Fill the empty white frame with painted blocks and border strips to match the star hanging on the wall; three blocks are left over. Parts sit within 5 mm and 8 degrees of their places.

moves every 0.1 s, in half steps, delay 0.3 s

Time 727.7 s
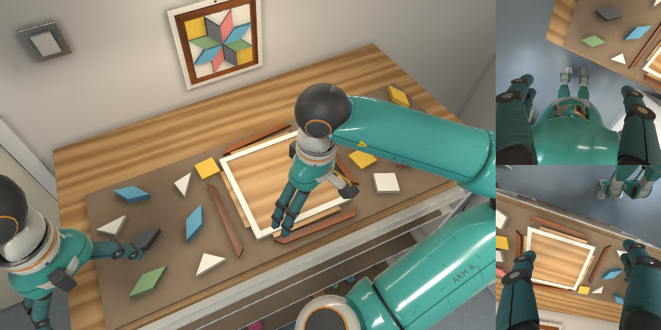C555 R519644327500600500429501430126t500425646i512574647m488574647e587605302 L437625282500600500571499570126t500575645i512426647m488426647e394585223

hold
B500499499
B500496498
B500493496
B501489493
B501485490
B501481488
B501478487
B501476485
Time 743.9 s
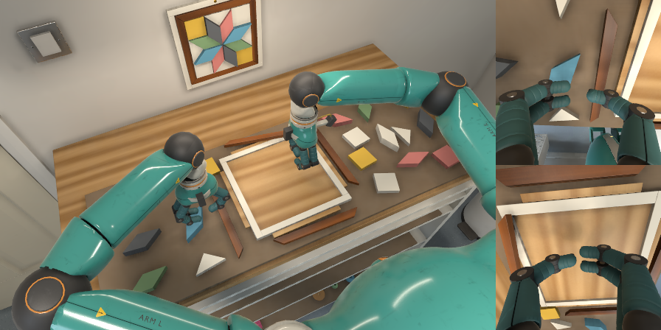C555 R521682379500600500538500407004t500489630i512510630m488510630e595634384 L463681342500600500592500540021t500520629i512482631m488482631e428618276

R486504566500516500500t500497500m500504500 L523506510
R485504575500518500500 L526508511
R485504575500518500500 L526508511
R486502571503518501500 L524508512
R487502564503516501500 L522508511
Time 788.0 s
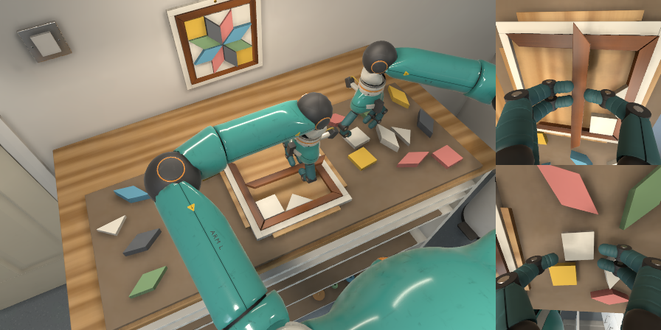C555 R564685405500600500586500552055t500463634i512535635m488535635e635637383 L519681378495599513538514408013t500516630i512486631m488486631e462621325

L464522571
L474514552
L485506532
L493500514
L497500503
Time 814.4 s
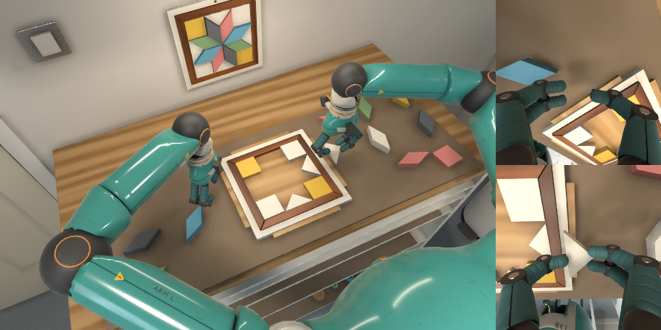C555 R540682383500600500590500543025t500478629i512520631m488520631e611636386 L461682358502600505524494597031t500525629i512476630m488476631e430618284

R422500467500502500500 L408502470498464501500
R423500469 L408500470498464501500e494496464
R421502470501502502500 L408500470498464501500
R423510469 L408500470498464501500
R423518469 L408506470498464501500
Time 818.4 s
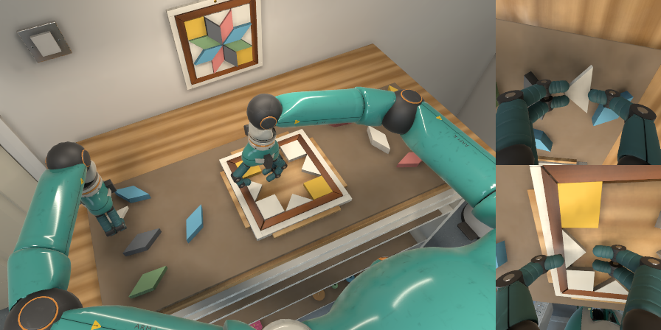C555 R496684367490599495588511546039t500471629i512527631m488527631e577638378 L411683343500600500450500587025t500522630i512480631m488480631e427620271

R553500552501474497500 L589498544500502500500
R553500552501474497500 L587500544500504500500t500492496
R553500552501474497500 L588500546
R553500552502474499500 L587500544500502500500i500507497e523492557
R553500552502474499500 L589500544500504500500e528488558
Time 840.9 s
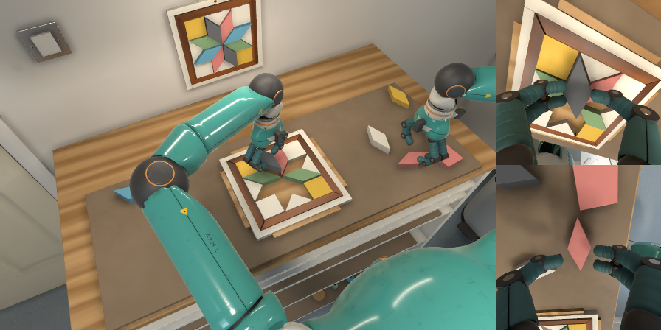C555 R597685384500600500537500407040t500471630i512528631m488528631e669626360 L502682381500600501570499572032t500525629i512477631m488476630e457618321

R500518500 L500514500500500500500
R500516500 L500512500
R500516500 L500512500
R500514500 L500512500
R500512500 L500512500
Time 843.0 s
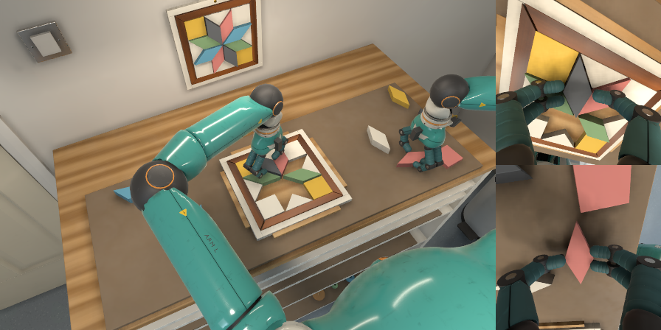C555 R598692384500600500537500407032t500474629i512523630m488524630e669628361 L502688381501600502569498572037t500528629i512473631m488474630e456621321

R475456493500490500500t500506498i500495499 L474480495500494500500
R456462488500482500500t500507497m500494498e469500530 L453482491500490500500m500499500
R437472483500474500500i500494498m500493497e449504544 L436488487500488500500
R422482478498470501500t500508496 L420494485498486501500e462492459
R415492476498468501500t500509496i500493497m500492497 L413498483498484501500
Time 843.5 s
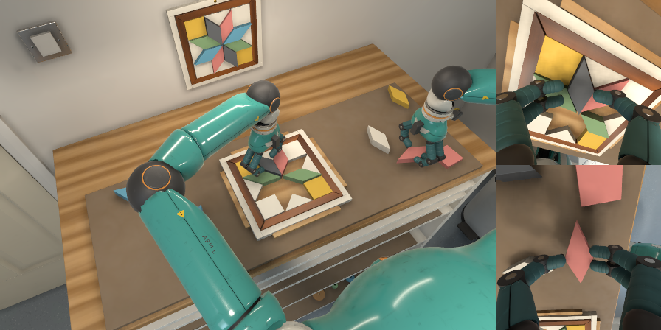C555 R594684383500600500542500409032t500474630i512523631m488523631e665627364 L498684380501600502567498574039t500529629i512473631m488473630e452619318

R415496476500466500500 L412496484500482500500
R414500475500464500500 L410500480500482500500
R412500475500466500500t500510496i500492497 L411500482500482500500
R412502475500466500500m500491497 L413500482498482501500
R412500475500466500500 L411500482498482501500
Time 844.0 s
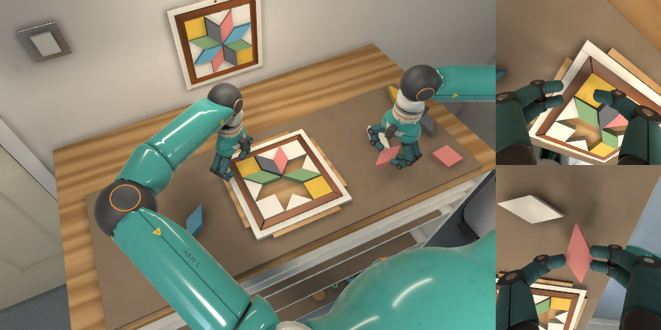C555 R572680377500600500567500426031t500474630i512523631m488523631e644632378 L475683376501600502555498583039t500529629i512473631m488472630e442619306

R414500475501466502500m500491496 L411500482500482500500e479496465
R414500475501466502500 L411500482500482500500e482496466
R414500475500466500500 L413500483498482501500
R412502475500466500500 L413502482498482501500
R413500477501466502500 L411500482501482502500
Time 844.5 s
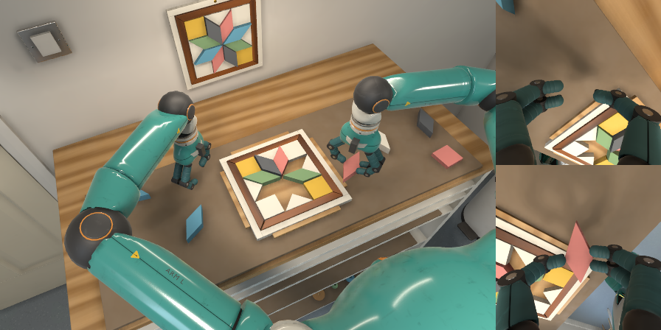C555 R551680370500600500586500449031t500474630i512522631m488523631e623635385 L453683371501600501542499591039t500529629i512472631m488472630e436620298

R415504476501466502500 L411502482501482502500
R417508476498466501500 L413504483498484501500
R422508478498470501500 L420504485498484501500
R432508480501474502500 L430504487500486500500
R451506485501480502500 L448502489501490502500
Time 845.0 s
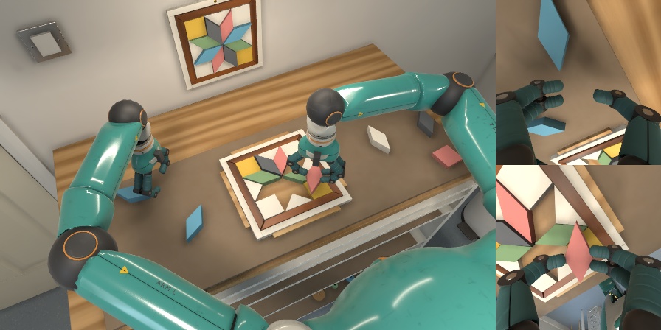C555 R525681363500600500598500482031t500474630i512522631m488523631e593636384 L427683366500600500524499597039t500529629i512472631m488472630e432622291

R468502491501486502500 L469500493501494502500
R485500495 L486500497
hold
hold
hold
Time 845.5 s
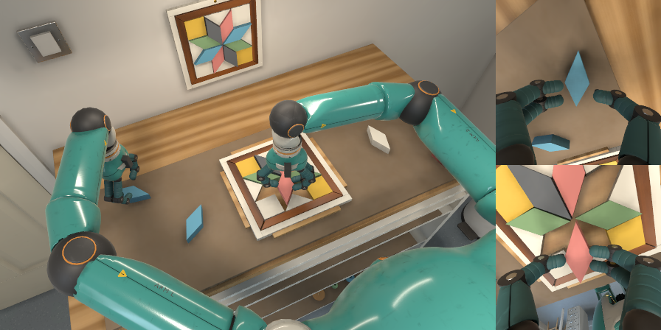C555 R510682359500600500600500502031t500474630i512522631m488523631e581636380 L412684363500600500515500599039t500529629i512472631m488472630e431624291

R500502500500502504500 L501508502
R500504500499502509500 L501514502
R501506502499502509500 L502516499
R501508502 L502512499
R500512500 L500510500
R500514500 L498510501
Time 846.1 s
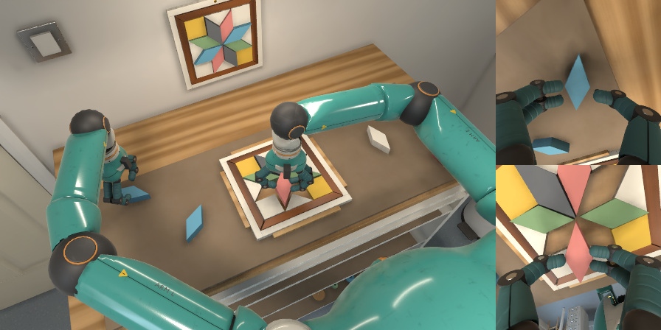C555 R510683359496600500600504501031t500474630i512522631m488523631e584638381 L412686363500600500515500599039t500529629i512472631m488472630e431625291

R500516500 L500512500
R500518500 L500510500
R501518497 L500508500
R501516497 L500508500
R501512497
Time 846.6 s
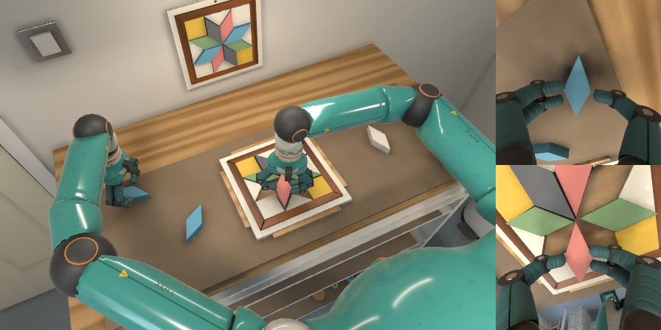C555 R510687359495600500600505500031t500474630i512522631m488523631e584640381 L412689363500600500515500599039t500529629i512472631m488472630e431626291

R501506497 L500502500
hold
hold
Rt500508496i500494498m500493497 Lt500495500i500504500m500504500
Rt500503499i500498499m500498499 Li500505500m500505500
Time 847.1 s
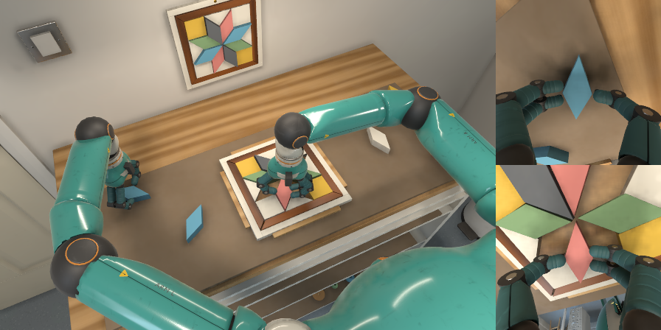C555 R510690358495600500600505500031t500474630i512522631m488523631e584642381 L412690363500600500515500599039t500529629i512472631m488472630e431626291

Rt500499500i500501500m500501500 Lt500495500i500505500
Rt500498500i500502500m500502500 Lt500502500i500501500m500505500
Rt500496500i500504500m500504500 Lt500499499i500502499m500502499
Rt500497500i500504500 Lt500495497i500505497m500504498
Rt500499500 Lt500491496i500507497m500505497
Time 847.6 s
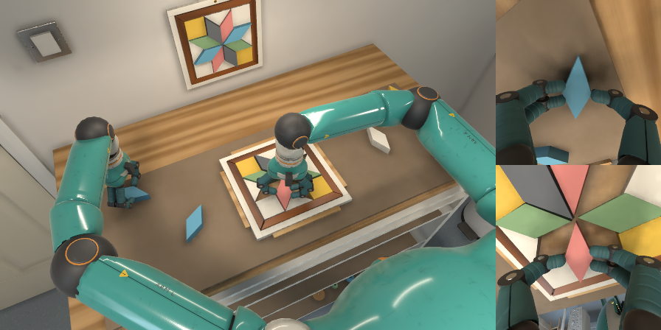C555 R510690358495600500600505500032t500474630i512523631m488524631e584642381 L412690363500600500515500599033t500526630i512475631m488476631e431626291

Lt500493497i500505498
Lt500492498i500507498m500506498
R500494500 L500488500
R500486500t500499500i500501500m500501500 L503474501t500492497m500507498
R511478506 L512462504500496500500t500491496i500508497
R528476515 L526458505500492500500m500507497
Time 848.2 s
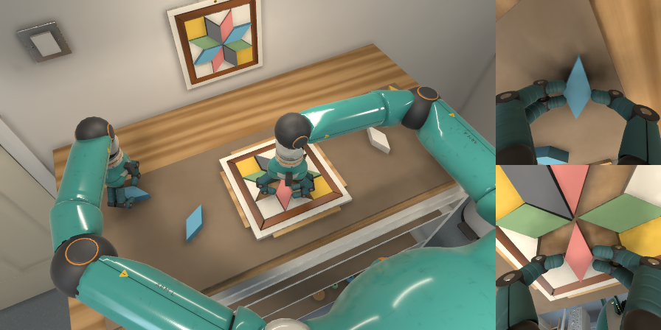C555 R510690358495600500600505500038t500472630i512527631m488527631e584641381 L412690363500600500515500599032t500525629i512476630m488476630e431626291

R547480526499498498500 L549462508498488501500e509472501
R566486536e565488517 L570472513498482501500m500508497
R583492546 L586482515500478500500
R591496549 L593490516500478500500
R594500550499498498500 L597498517499476498500
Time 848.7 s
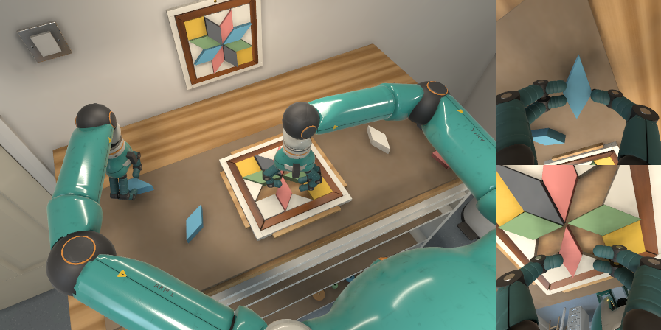C555 R518684362495600499600505501040t500471630i512528631m488528631e594638384 L420680365500600500508500600032t500525630i512477631m488477631e432620291

R592498551 L597498517499476498500
R594500550 L596498517500476500500
R594500550501500497500 L597500517500476500500
R592500551501498497500 L595500515500476500500e524486531
R592500551 L595500515500474500500e528486536
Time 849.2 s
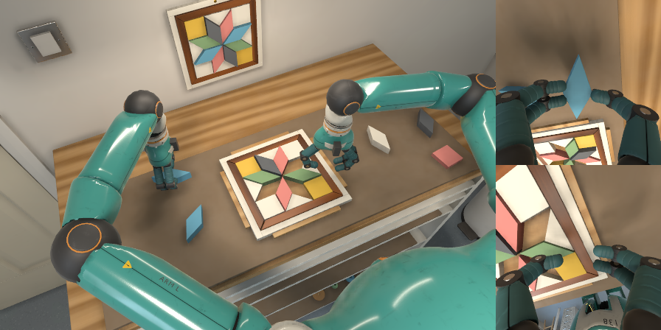C555 R543683376496600499600504502040t500471630i512528631m488528631e622638385 L446678369500600500486500599032t500525630i512477631m488477631e436617296

R594500550 L596500517500474500500e532490541
R594500550499500498500 L596500517501476497500e534490540
R593500553501498497500 L596500517501476497500
R592500551 L596500517500476500500
R592500551 L597500515500476500500
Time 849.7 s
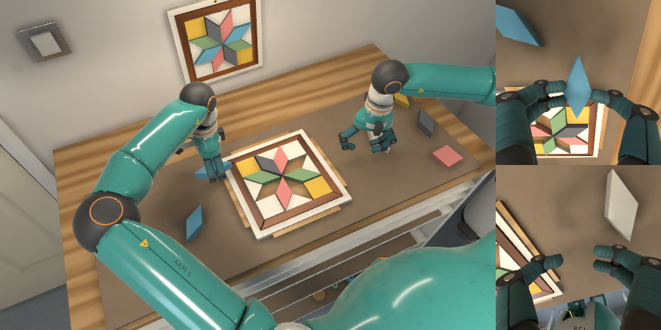C555 R569684390497600499600503503040t500471630i512528631m488528631e646636378 L472678374500600500463500593031t500525630i512477631m488477631e444614306

R592500551 L595500515500476500500
R592502551501498497500 L596502517500476500500
R592502551e540480464 L596506517502476499500
R586504547 L588508516502478499500
R574504539 L576508512500480500500
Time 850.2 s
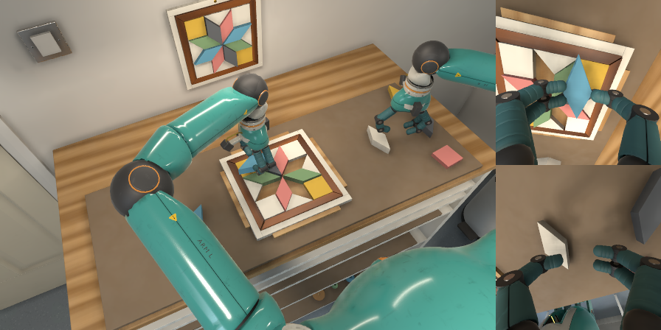C555 R594684404498600500600502504040t500471630i512528631m488528631e662632368 L499678378500600500443500582031t500525630i512477631m488477631e457612319

R553504528 L556506510499486498500e541496522
R534502519501500497500 L535502507499492498500
R516500508 L514500503502496499500
L503500501
L500500500500500500500
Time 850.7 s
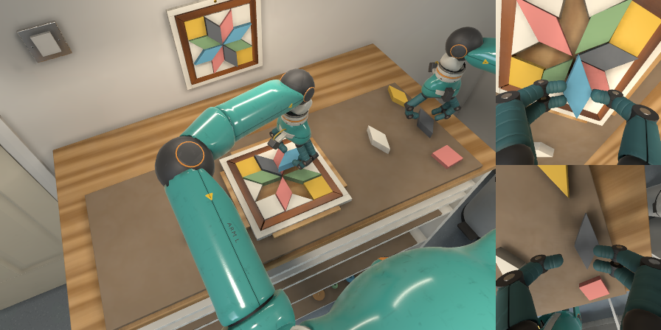C555 R614685415499600500600501505040t500471630i512528631m488528631e667630362 L519680381500600500430500571031t500525630i512477631m488477631e470612327

hold
R498502501
R498508501 L497502499502500504500
R498514501500498500500 L497506499505502507500
R498514501 L499508498
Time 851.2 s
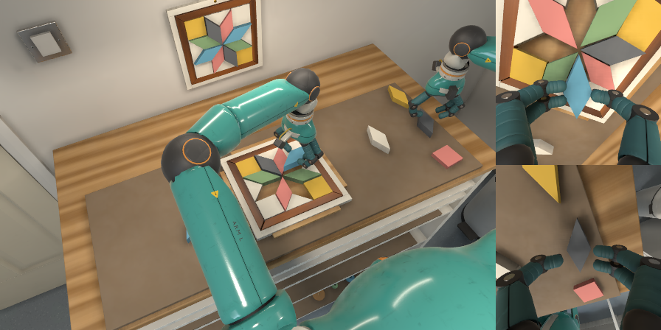C555 R615685416500600500600500505040t500471630i512528631m488528631e667630362 L520680382500600500429500570031t500525630i512477631m488477631e470611327

R500512500 L499508498502500504500
R500512500 L498512501
R500512500 L500516500
R500510500 L500518500
R500510500 L500516500
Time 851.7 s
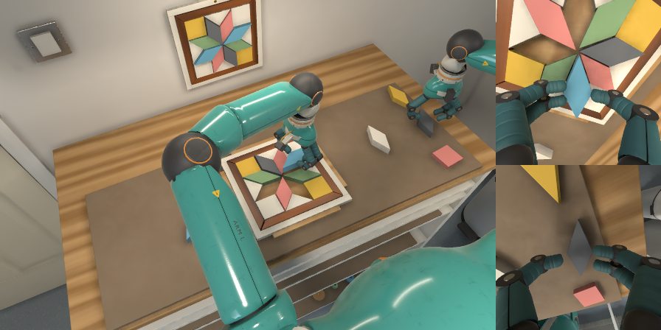C555 R615688416500600500600500506040t500471630i512528631m488528631e668631363 L520682381496600502429496570031t500525630i512477631m488477631e471611327

R500508500 L500516500
R500508500 L500516500
L500512500
R500504500 L500506500
hold
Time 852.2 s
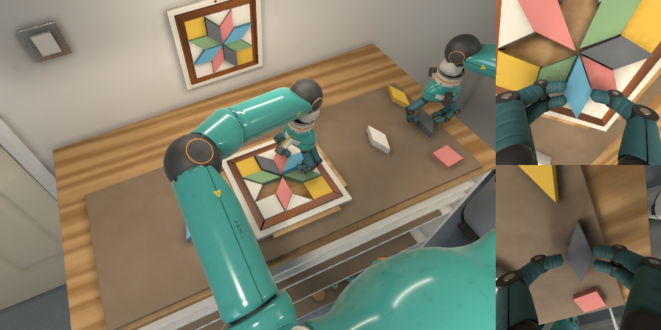C555 R615690416500600500600500506040t500471630i512528631m488528631e668631363 L520686382496600502429496570031t500525630i512477631m488477631e471613328

hold
Rt500505500i500495500m500495500 Lt500492497i500506499m500506498
Rt500506500 L500500500t500497499i500502500m500502500
Ri500495500m500494500 Lt500501500i500499500m500499500
Rt500499499i500495499m500499499 Lt500503500i500498500m500498500
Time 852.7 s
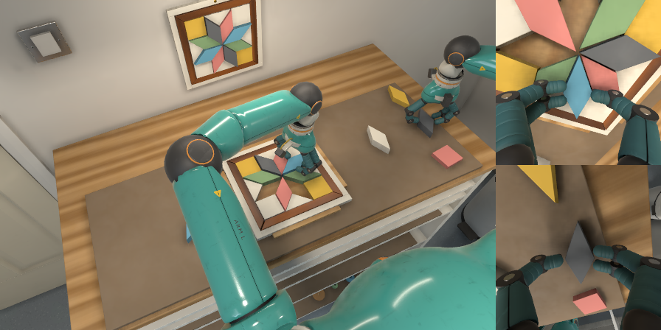C555 R615691416500600500600500506040t500471630i512528631m488528631e668631363 L520688382496600502429496570031t500525630i512477631m488477631e471614328

Rt500501498i500497498m500497498 Lt500504500i500497500m500497500
R500500500t500502498 Lt500503500i500497500m500497500
Rt500504498i500498499m500497499 Lt500501500
hold
R500498500
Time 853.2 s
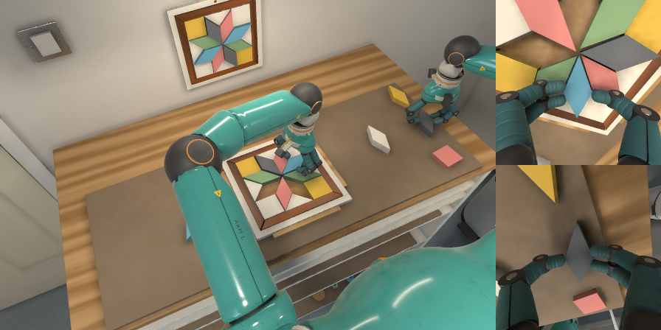C555 R615691416500600500600500506032t500474629i512523630m488524630e668631363 L520688382496600502429496570036t500528630i512475631m488475631e471614328

R500488500t500504499i500497499m500496499 L500494500
R497474499t500505499i500496499 L499488498t500501500i500499500m500499500
R489462494500498500500 L491484495500498500500
R474456485500494500500t500506498i500495499m500494499 L482482488499496498500
R450462473500488500500t500507497i500495498m500494498 L468482479499492498500
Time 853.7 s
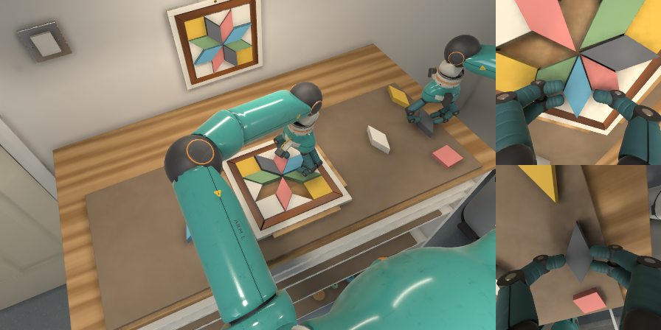C555 R615689416500600500600500506032t500474629i512523630m488524631e667631363 L520687382496600502429496570038t500528630i512473631m488473631e470613328

R430472461500484500500i500494498m500493498 L454486471499490498500
R417484454499482498500t500508496i500493497 L443494465498488501500
R408490449497480499500t500509496m500492497e459508536 L438496460498486501500
R405496448498478501500e451504539 L436498459499486498500
R405500448500480500500 L436500459499486498500
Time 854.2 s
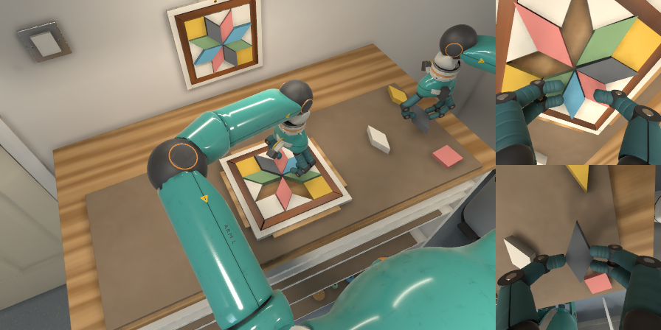C555 R602680409500600501599500516032t500474630i512523631m488523631e662631367 L511683376497600502425497566040t500529630i512473631m488472631e461610321

R405502448500480500500 L436502459497484499500e454494452
R405496448501478502500 L437496463500486500500
R407500447498478501500t500510496i500492497 L438500460500486500500
R405502448498478501500m500491497 L438502458499486498500
R404500449500480500500 L436500459499486498500
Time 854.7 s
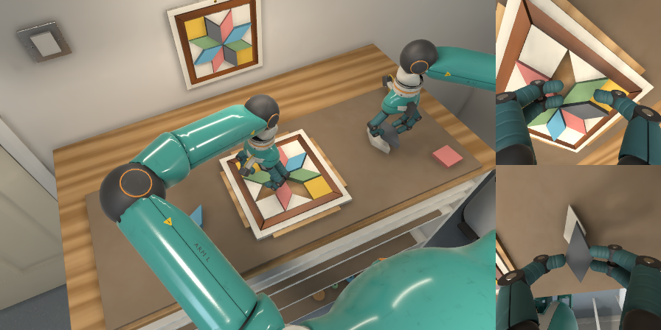C555 R579679396500600500595499533031t500474630i512523631m488523631e650633376 L495683366498600501417498556040t500529630i512472631m488472631e449609310

R405500448500480500500m500491496 L437500461498486501500
R405500448498478501500 L437500461498486501500
R408500449499478503500e406480508 L437502461500486500500
R405502448501480502500e406474502 L436504459499484498500
R407504447500480500500e402490497 L438504458499486498500
